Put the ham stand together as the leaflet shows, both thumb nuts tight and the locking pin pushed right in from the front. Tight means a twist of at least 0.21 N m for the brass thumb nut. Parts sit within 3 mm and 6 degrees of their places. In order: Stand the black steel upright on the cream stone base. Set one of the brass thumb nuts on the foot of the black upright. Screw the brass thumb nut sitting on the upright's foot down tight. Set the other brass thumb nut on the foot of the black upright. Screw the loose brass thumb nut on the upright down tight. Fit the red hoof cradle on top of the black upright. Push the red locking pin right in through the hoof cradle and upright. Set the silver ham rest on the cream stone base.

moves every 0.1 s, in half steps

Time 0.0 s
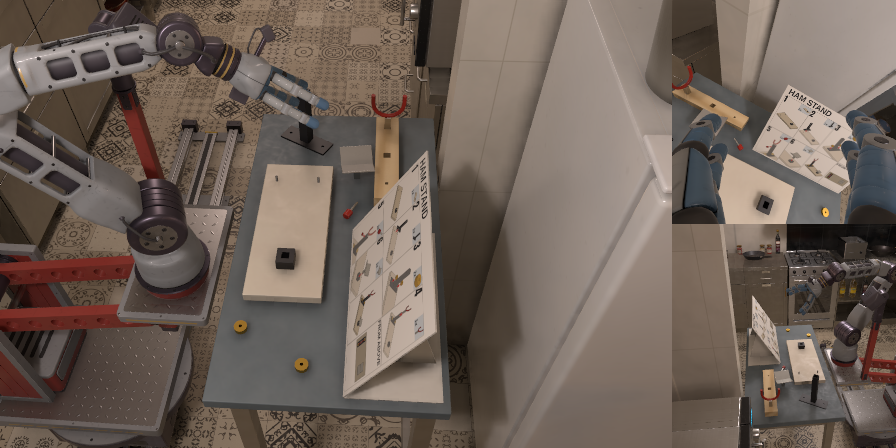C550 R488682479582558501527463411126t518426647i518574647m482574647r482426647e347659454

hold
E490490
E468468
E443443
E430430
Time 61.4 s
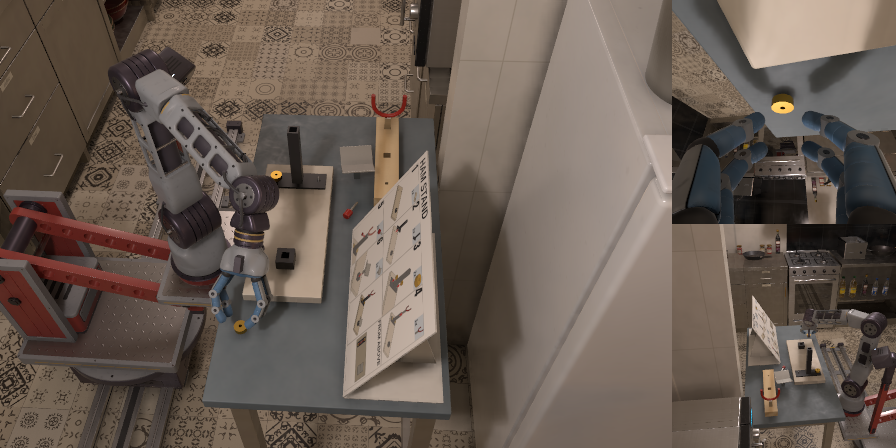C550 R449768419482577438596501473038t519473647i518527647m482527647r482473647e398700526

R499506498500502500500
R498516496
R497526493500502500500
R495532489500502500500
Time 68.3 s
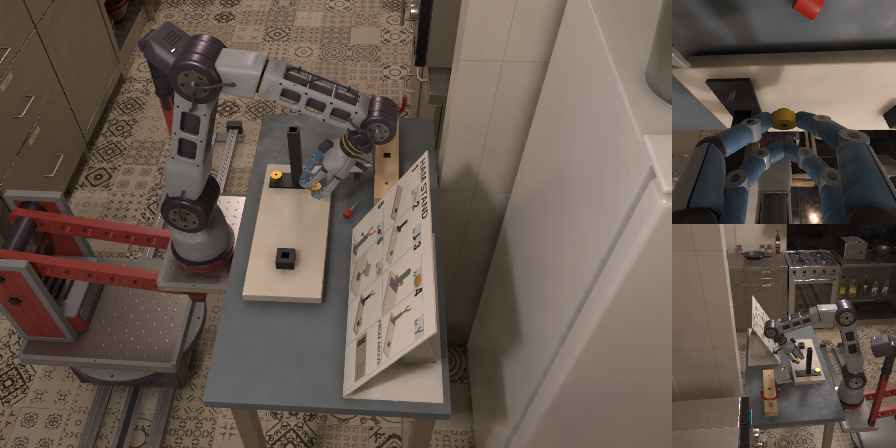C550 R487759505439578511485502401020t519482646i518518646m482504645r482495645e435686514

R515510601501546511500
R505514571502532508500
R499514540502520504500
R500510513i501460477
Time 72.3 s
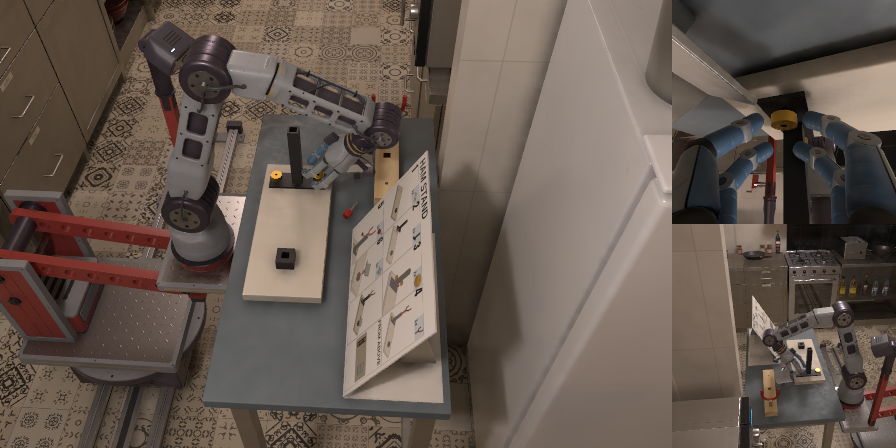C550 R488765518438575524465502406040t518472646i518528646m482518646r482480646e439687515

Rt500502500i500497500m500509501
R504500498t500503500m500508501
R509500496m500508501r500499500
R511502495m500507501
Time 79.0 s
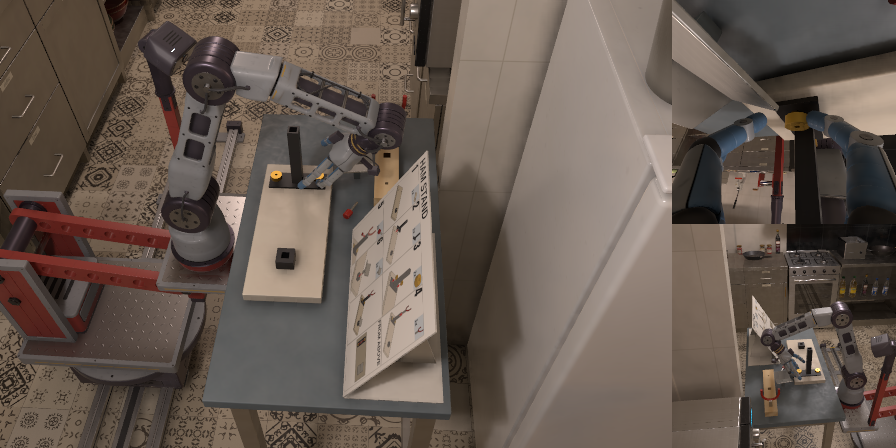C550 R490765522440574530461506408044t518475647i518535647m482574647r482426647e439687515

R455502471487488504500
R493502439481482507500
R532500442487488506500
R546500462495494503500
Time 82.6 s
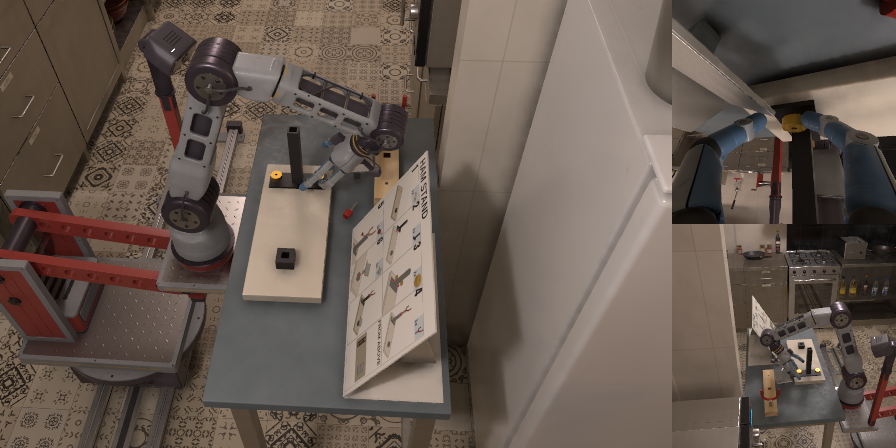C550 R491765521440574530462506408040t518475647i518531647m482574647r482426647e440688515

R449500496493494503500
R470502452483482506500
R512500437483484506500
R546500456
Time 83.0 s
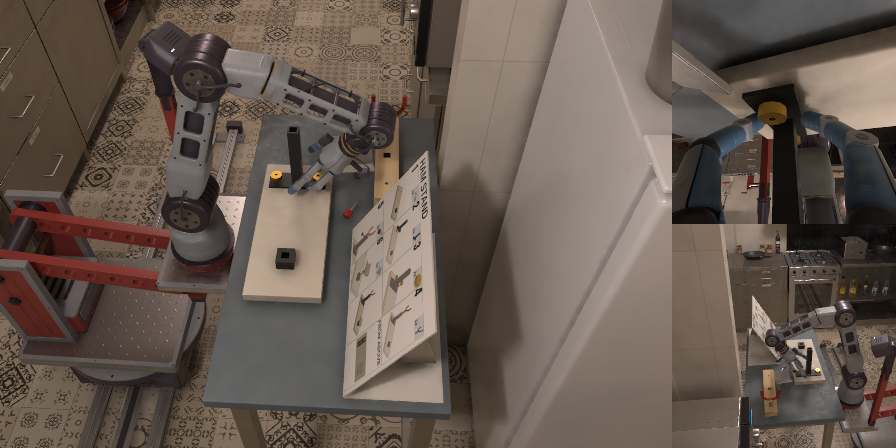C550 R485765516436575520469498405040t518469648i518525647m482574647r482426647e437687515

R551502504505508497500
R530500548519518493500
R486498564517516494500
R456500543
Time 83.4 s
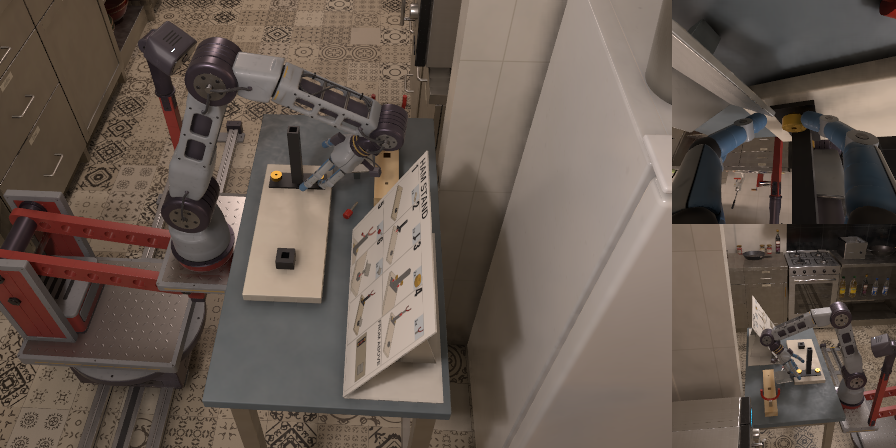C550 R491765521440574530462506408039t518475647i518530647m482574647r482426647e441688515

R449500496493494503500
R470502452483484506500
R512502437483484506500
R543500455
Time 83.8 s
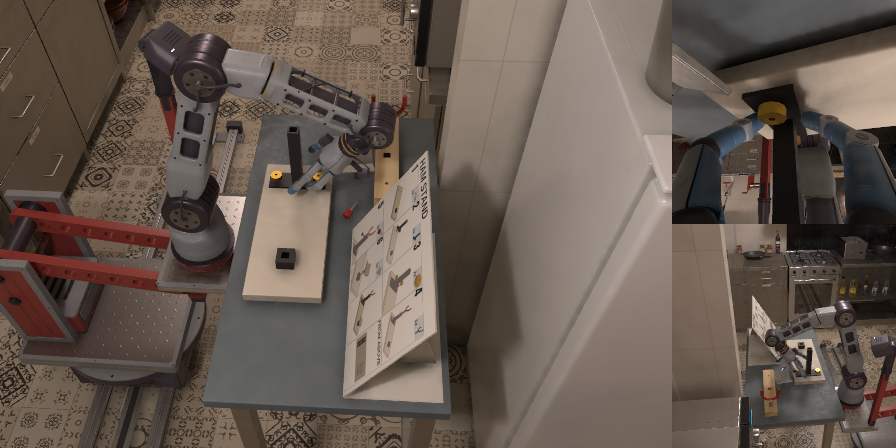C550 R485765516436575520469498405040t518469648i518525647m482574647r482426647e437687515

R540502492502502499500
R514502524509510496500
R497502530
R497500517504504498500
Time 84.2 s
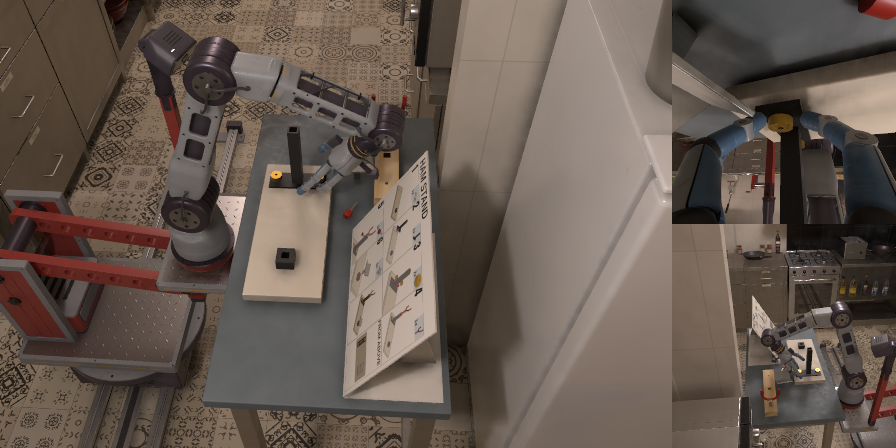C550 R490765517438575524466502406034t518474647i518525646m482574647r482426647e441688515

hold
hold
hold
R512498512504504500500
R517498525510508497500
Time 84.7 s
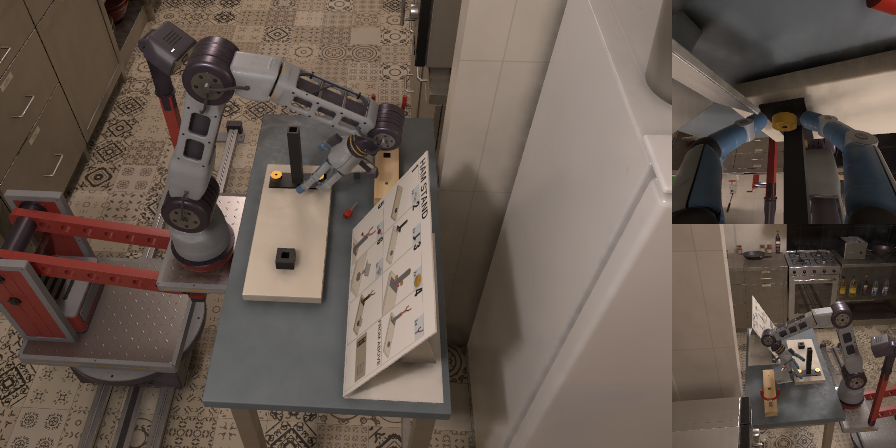C550 R491765518439575526464503407034t518475647i518525646m482574647r482426647e441688515

R491498533510508497500
R456498528504504498500
R450500493492494502500
R470502452483484506500
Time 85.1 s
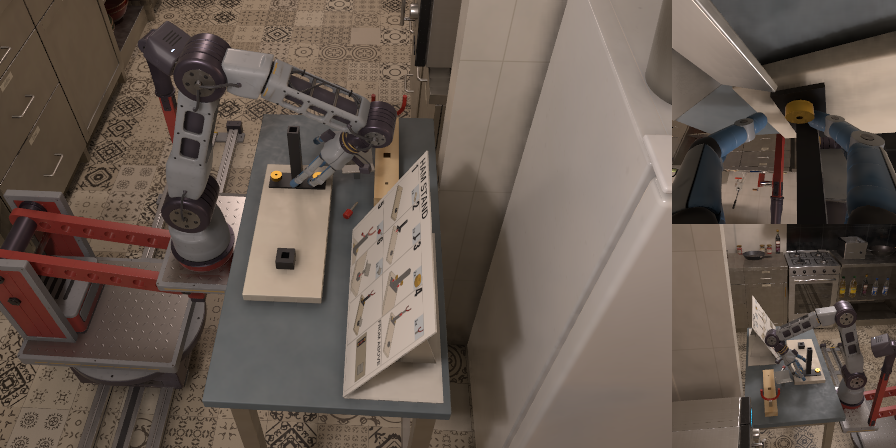C550 R487765523440574530462506408041t518475647i518533647m482574647r482426647e436686516

R514502436484484508500
R544500457
R551502504505508497500
R528500549516518492500
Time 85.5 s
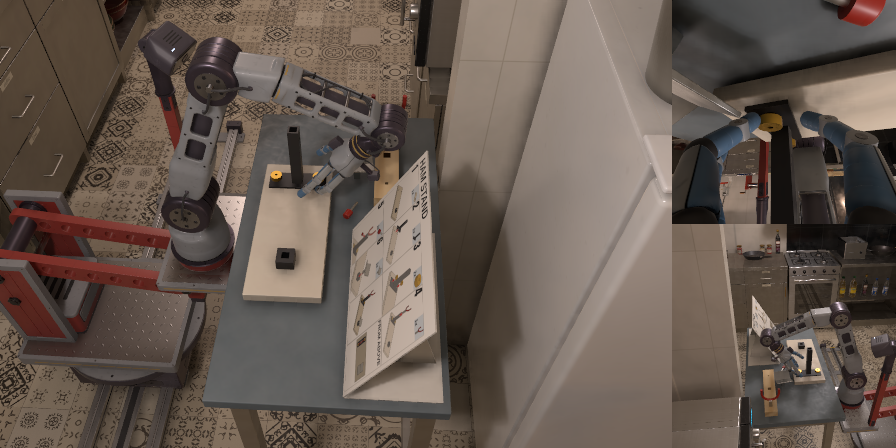C550 R491765515437574521468499405037t518472648i518525646m482574647r482426647e442688514

R486500564516516492500
R455500544
R449500496493494503500
R470502450482484509500
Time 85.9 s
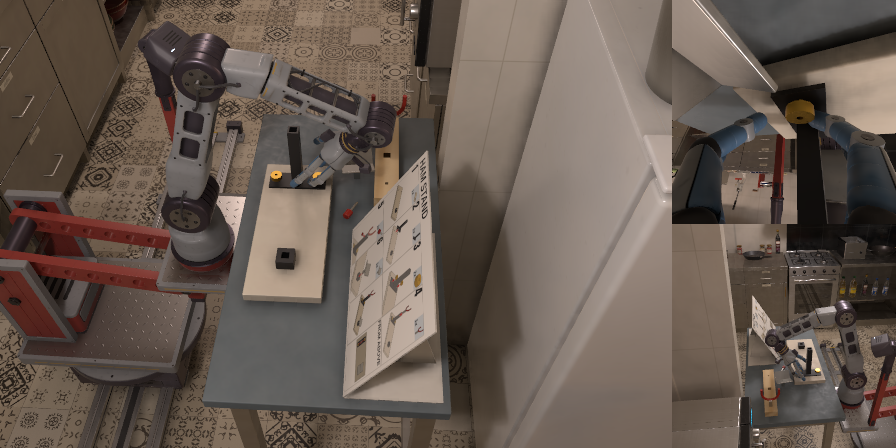C550 R486765522440575528463505407038t518475647i518530647m482574647r482426647e435686516

R514502436484484508500
R545500454
R540502492502502499500
R514502524507510497500
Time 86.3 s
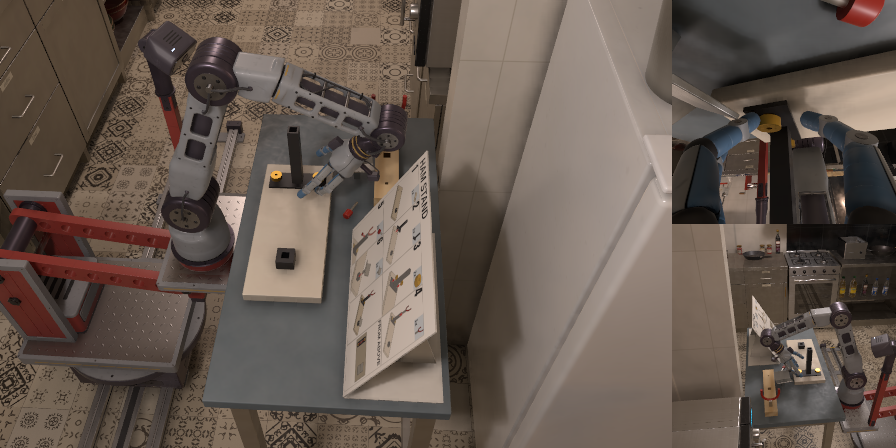C550 R490765514436574520469498405039t518470648i518525646m482574647r482426647e442688514

R497500530507508497500
R498500514504504498500
R499500503
hold
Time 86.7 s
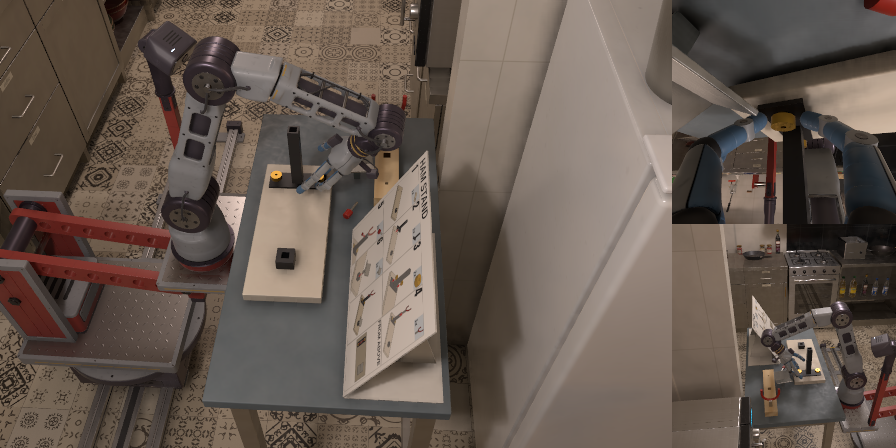C550 R490766518438575524465502406034t518475647i518525646m482574647r482426647e441688515

hold
Rm500497500r500502500
Rm500484505r500516505
Rm500483505r500517505
Rm500483504r500517504
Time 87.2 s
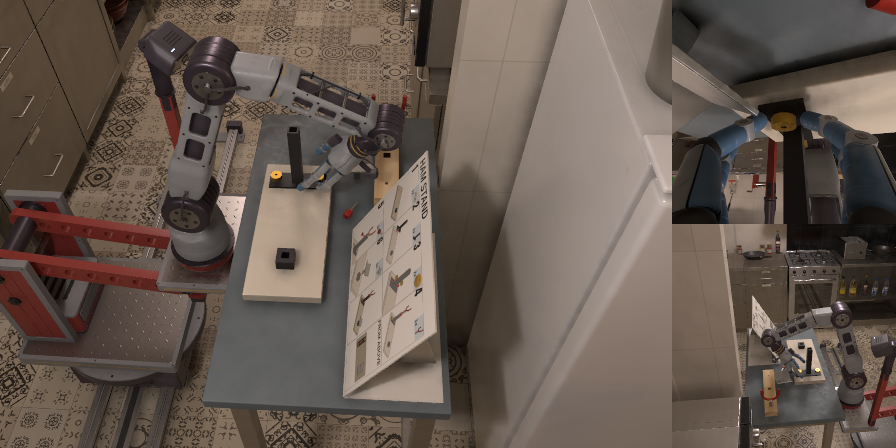C550 R490766518438575524465502406034t518475647i518525646m482563650r482437650e441688515

Rm500482503r500518503
Rm500482502r500518502
Rm500482501r500518501
Rm500482500r500518500
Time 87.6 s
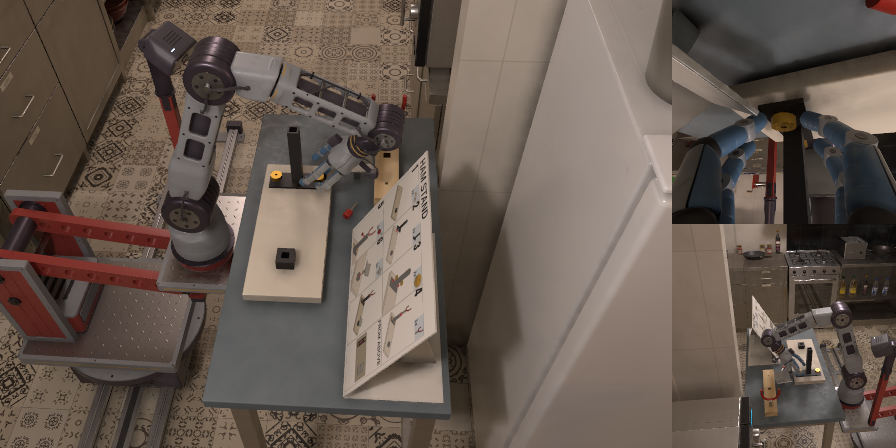C550 R490766518438575524465502406034t518475647i518525646m482540653r482460653e441688515

Rm500483499r500517499
Rm500483498r500517498
Rm500483497r500517497
Rm500483496r500517496
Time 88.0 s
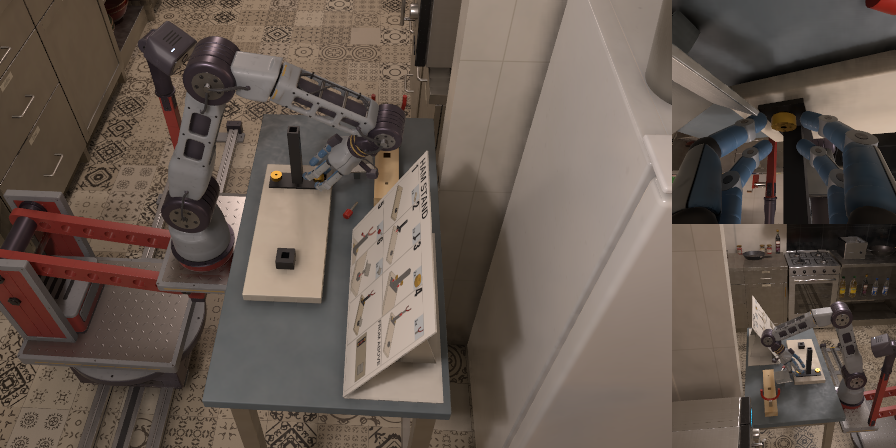C550 R490766518438575524465502406034t518475647i518525646m482520651r482480651e441688515

Rm500485496r500515496
R500500500500496500500m500489496r500511496
R500500500500490500500m500492496r500508496
R501500502498480501500
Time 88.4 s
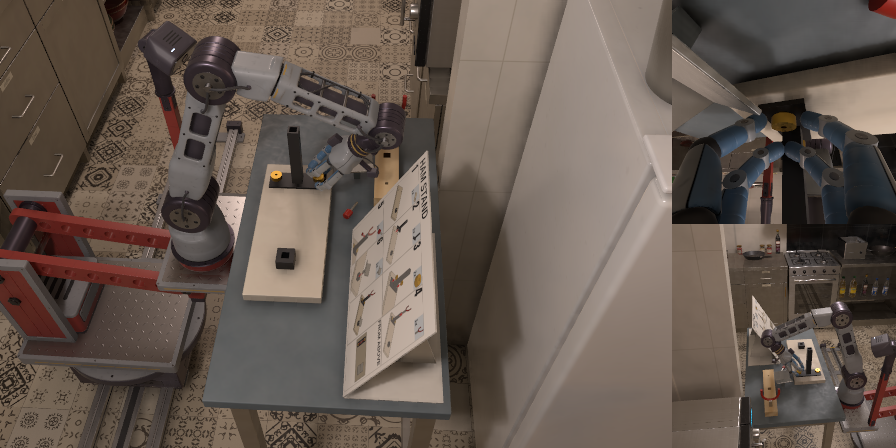C550 R490766518437575523468502405034t518475647i518525646m482507646r482493647e441688515

R501500502498470501500m500497498r500503498
R501500502499464503500
R501500502499462503500
R501500502499462503500
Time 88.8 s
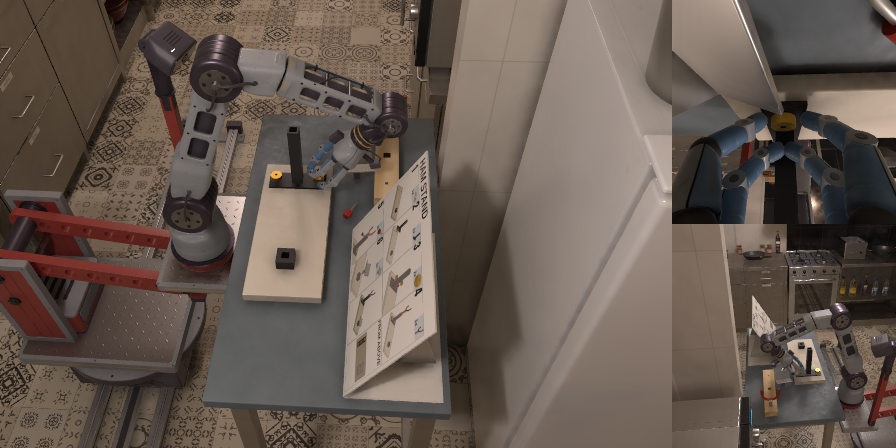C550 R490765517433574505493501400034t518475647i518525646m482507646r482493646e443688518

R499500503500462500500
R496500502500460500500
R491500500501460502500
R490500498499466503500
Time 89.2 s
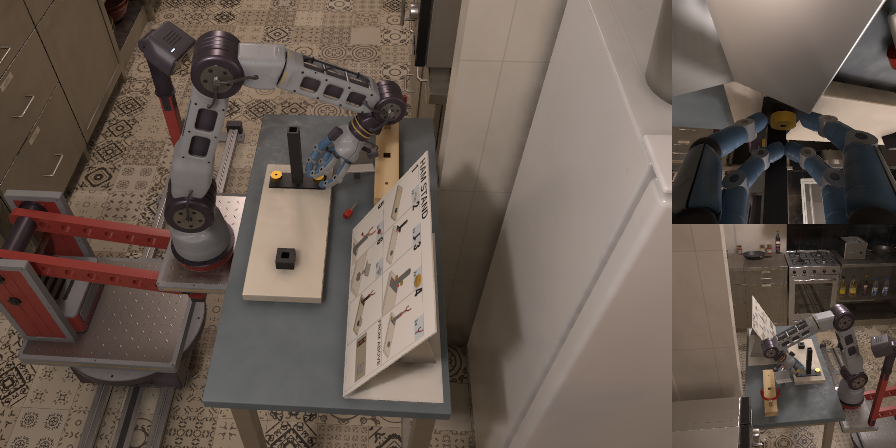C550 R489766517433573487520501402034t518475647i518525646m482507646r482493646e442688521

R492500497500474500500
R496500500500484500500
R497500499500492500500
hold
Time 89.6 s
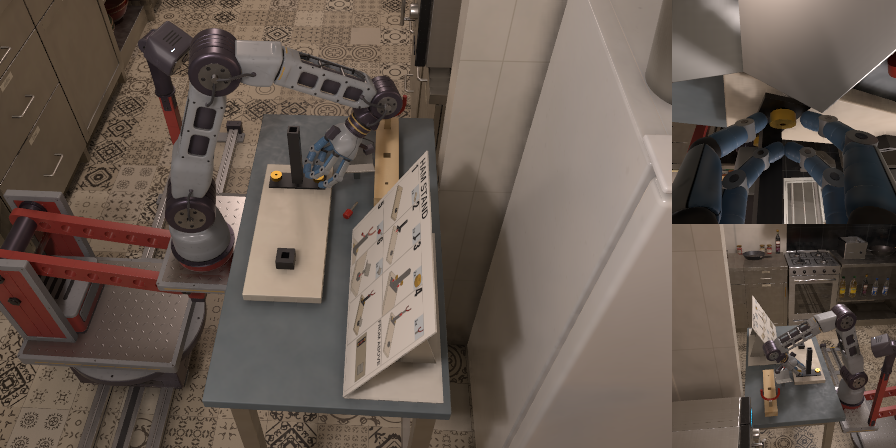C550 R488766516435573480530501405034t518475647i518525646m482507646r482493646e441688522

hold
hold
Rt500504500i500497500m500499501r500502501
Rt500505500i500495500m500497501r500503501
Rt500505500m500497501
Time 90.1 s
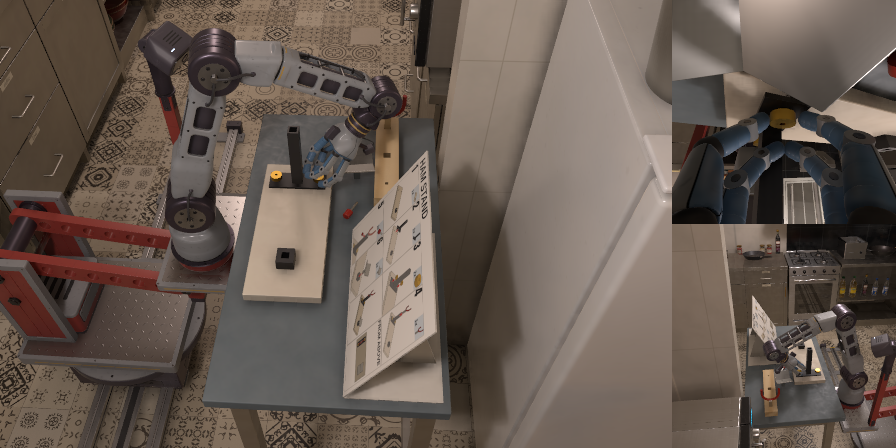C550 R488766517435573480530501405027t518479647i518522646m482507647r482493647e440688522

Rt500506500i500495500
Rt500500499i500495500
Rt500500499i500498500
Rt500512495i500485494m500482491r500518491
Rt500524490i500471486m500468480r500532480
Rt500531484i500461477m500460469r500540469
Rt500530485
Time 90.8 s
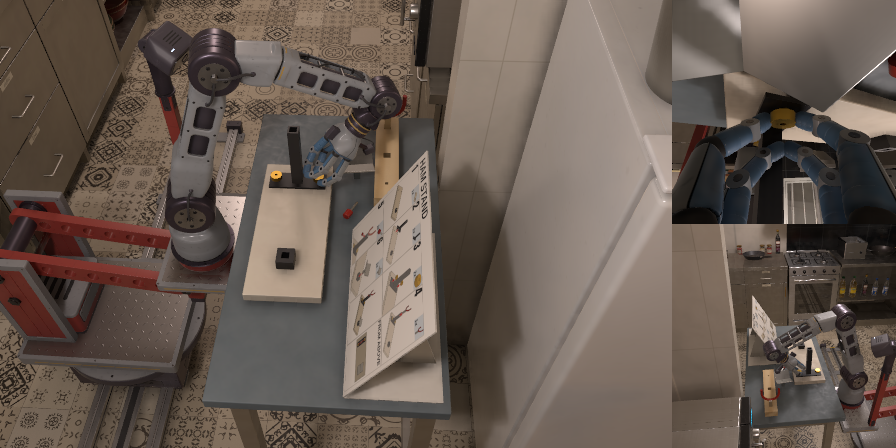C550 R488766517435573480530501405020t518482646i518518646m482505647r482495646e440688522

Rm500461470r500539470
Rr500539471
R502498499500506500500
R500498500500514500500
R500500500500522500500
R500500500500526500500
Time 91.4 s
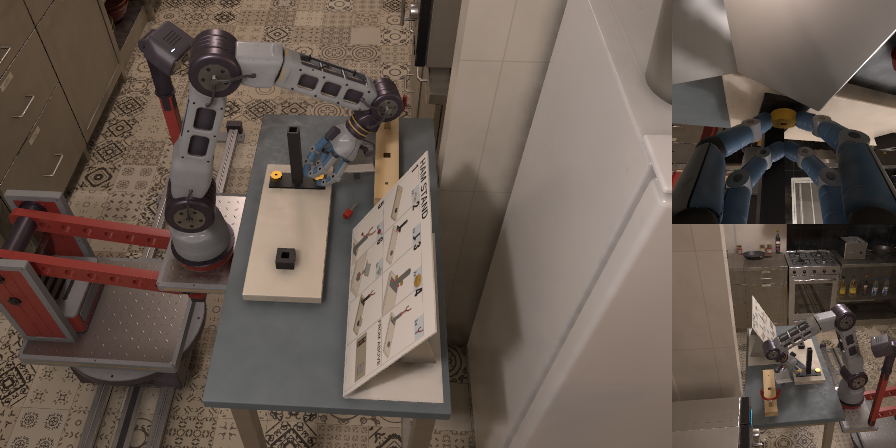C550 R488766517433573485522501403020t518482646i518518646m482504647r482495647e441688521

R500498500500526500500
R500498500500526500500
R500498500500526500500
R500500500500526500500
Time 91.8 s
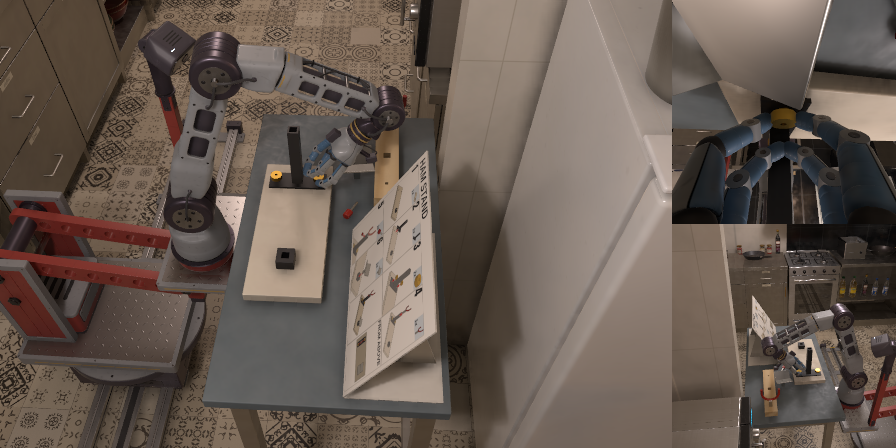C550 R488766517432573498505501400020t518482646i518518646m482504647r482495647e442688519

R500500500500526500500
R500498500500526500500
R500498500500528500500
R500498500500528500500
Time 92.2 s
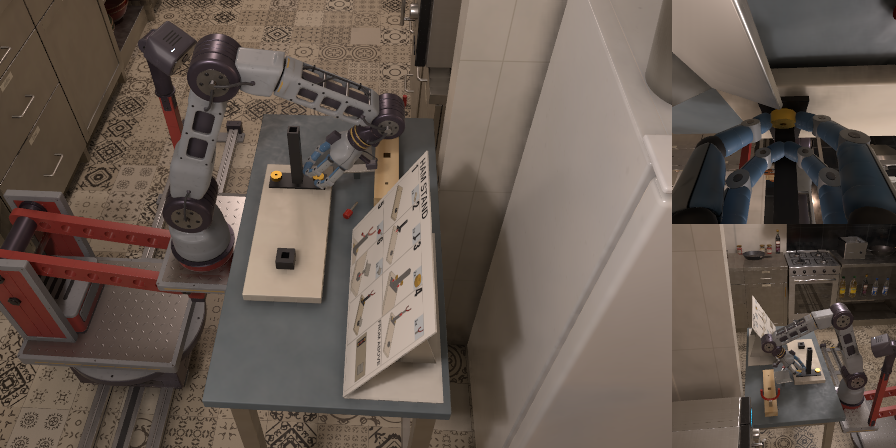C550 R488766518432573510487501401020t518482646i518518645m482504647r482495647e442688517

R500500500500526500500
R500500500499526498500
R500498500499526498500
R500498500500528500500
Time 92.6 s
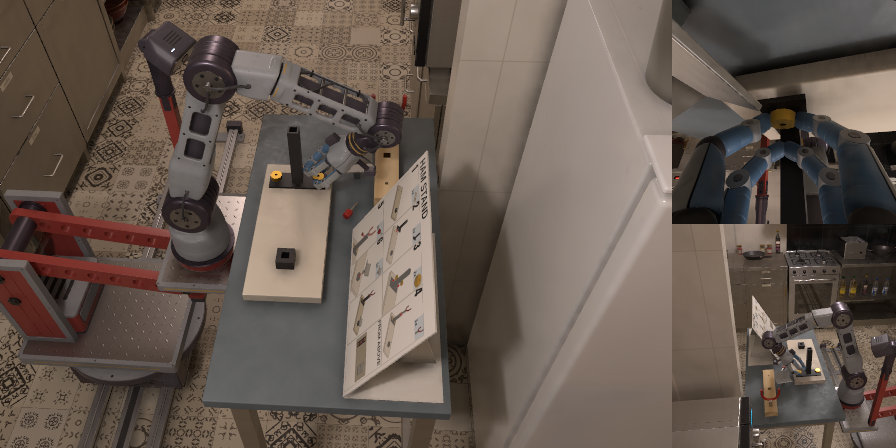C550 R488766518435573521470501405020t517481646i518517645m482504647r482495647e440688516

R500498500500522500500
R500498500500512500500i499463480
hold
hold
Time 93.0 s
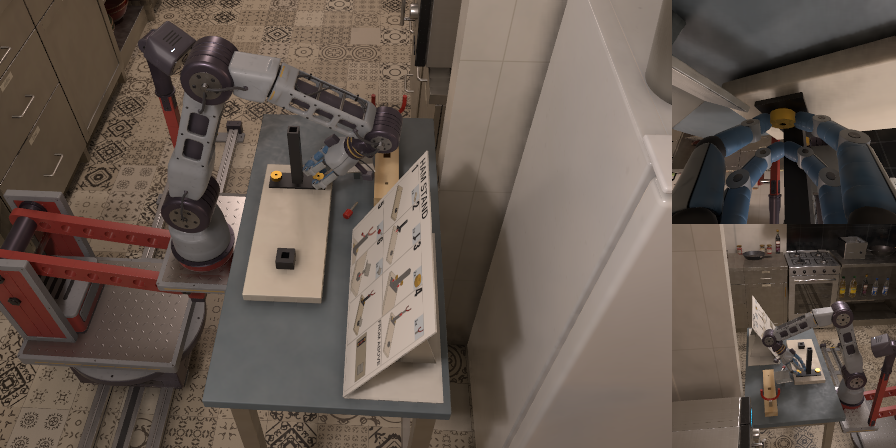C550 R488766518437573527462501408020t517481646i518517645m482504647r482495647e440687515

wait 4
Rt500492500i500504499
Rt500487500i500507499
R501498502t500484499i500507498
Rt500491500i500508499
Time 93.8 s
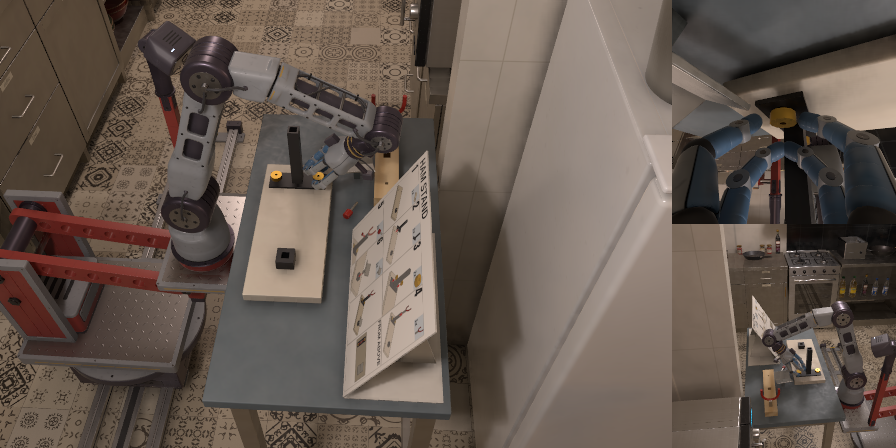C550 R488765519437573527461501408039t517468646i518523644m482504647r482495647e440687515

Rt500503500i500505501
Rt501508501i500502503
Ri500499503
Rt501504501
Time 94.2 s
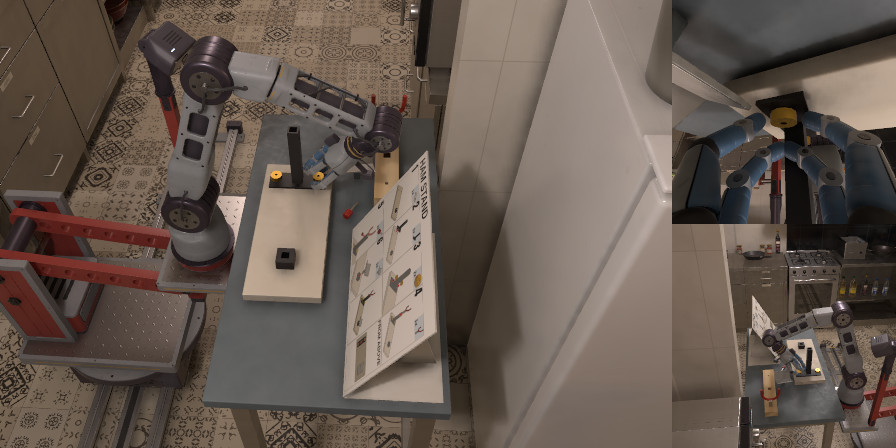C550 R488765519437573527461501408036t518474647i518526646m482504647r482495647e440687515

Rt500502500
hold
Ri500499500
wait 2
R504494498t500503500i500496500m500498495r500502495
R509488496t500501500i500498500m500520500r500480500
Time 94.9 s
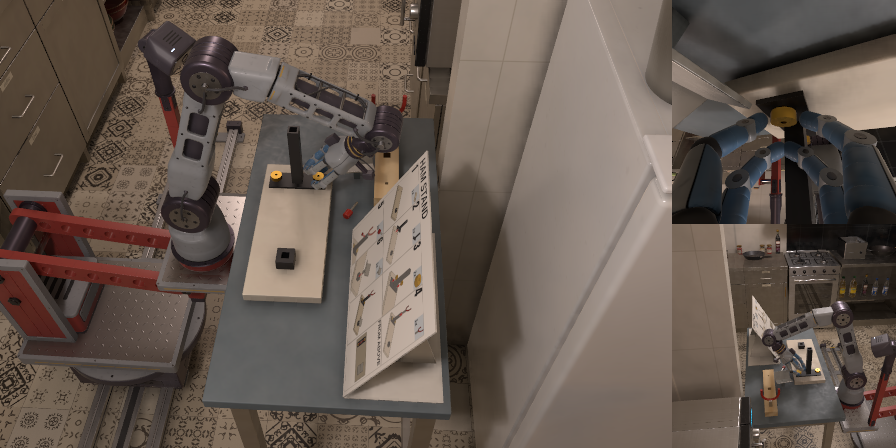C550 R488765518437573527461501408032t518476647i518524647m482505646r482495646e440687515

R519478498498500496500m500520500r500480500
R528468502497500490500
R542458522492500475500m500508501r500492501
R553456546488500461500
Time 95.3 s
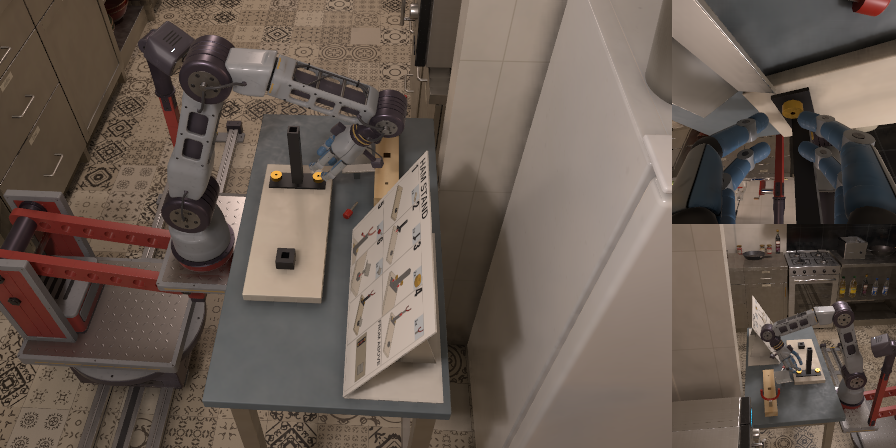C550 R494759519443578525461501408030t518477647i518523647m482524646r482476646e439687515

R563458572485498450500
R572462585485496445500r500501500
R574462593488492443500m500499500
R574460593491490444500
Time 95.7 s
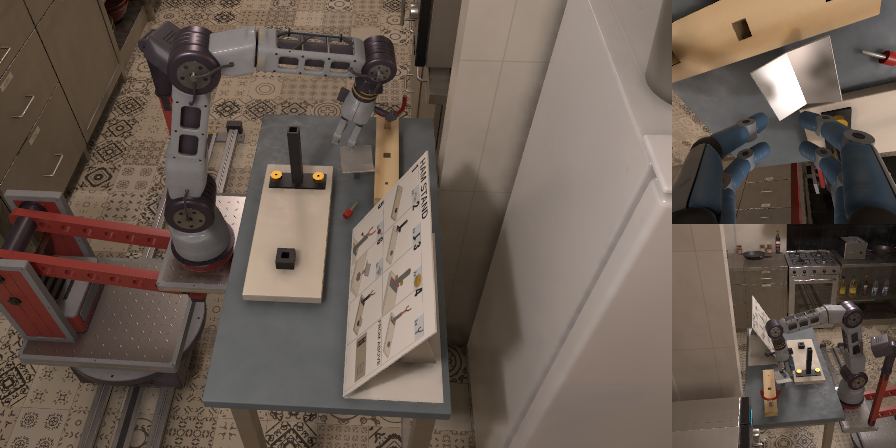C550 R510751537478597514466506406030t518477647i518523647m482524647r482476647e431685520

R571450592493488444500
R568444592493488444500
R567448590492486442500
R568464587488486443500
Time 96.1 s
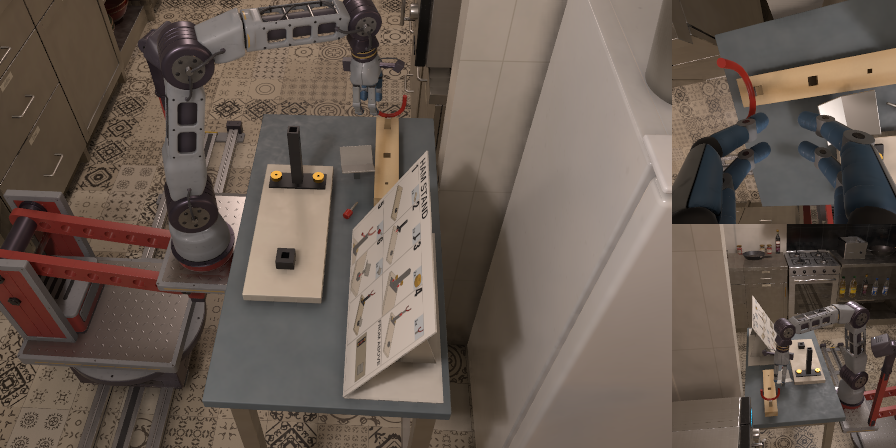C550 R525741555515599508478511403030t518477647i518523647m482523647r482477647e426684524

R560504580483486446500
R545544567481486451500
R522574545482486462500
R501582526485490474500
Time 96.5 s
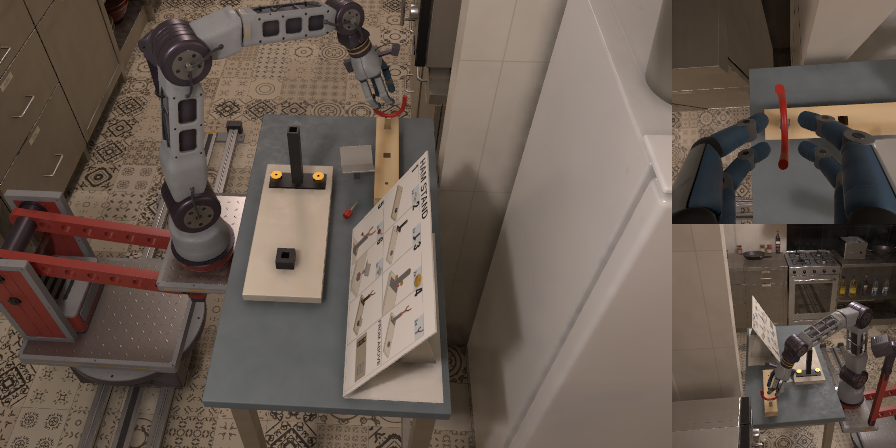C550 R533749566542591498489503401030t518477647i518523647m482523647r482477647e423684526

R494568510491494486500
R493542503
R497518499499500498500
hold
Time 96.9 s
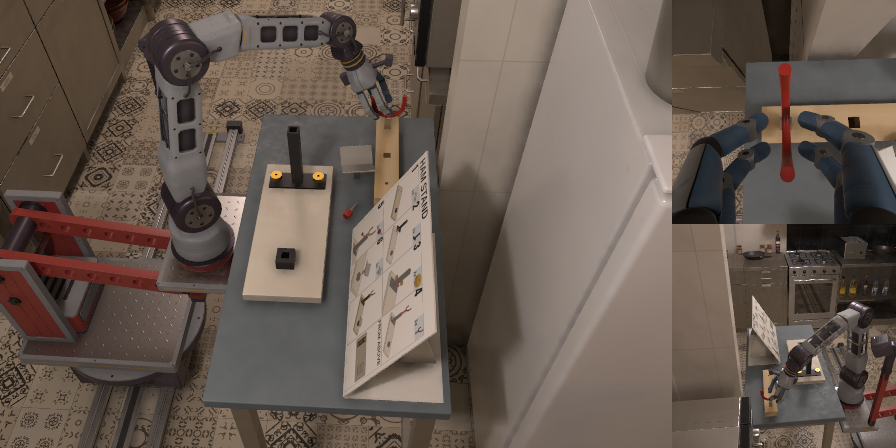C550 R532757567546589496491501400030t518477647i518523647m482523647r482477647e421684526

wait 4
R502502499
hold
hold
hold
R497508499
